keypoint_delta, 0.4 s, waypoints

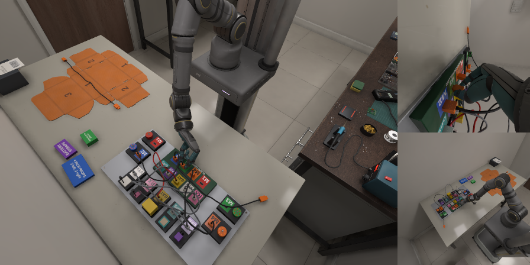R -17 653 326, -38 68 -63, 78 -13 -61, 3, tips 15 28 104, 13 51 106, 6 37 53. Base. Camera 696, 4 82 58, 100 -5 0

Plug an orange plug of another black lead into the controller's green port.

R502504497500502502493504508t504526488i506471486m500500500 B500500500
